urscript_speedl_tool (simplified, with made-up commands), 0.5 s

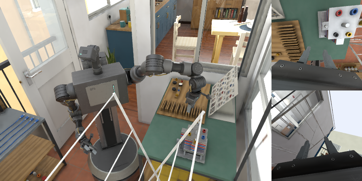R -369 1077 799, 45 -56 -70, -73 -68 7, 50. L 299 844 920, -7 100 6, -64 0 -77, 42. Base. Camera 1862, -4 59 80, 100 6 0

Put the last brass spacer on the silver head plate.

right: speedl(in_tool([0.000, 0.000, 0.000, 0.00, 0.00, 0.00]), a=5)
right: rq_move(139)
left: speedl(in_tool([-0.149, -0.194, 0.016, 0.08, -0.11, 0.51]), a=5)
left: rq_move(157)
set_base([0.000, 0.000, 0.000])
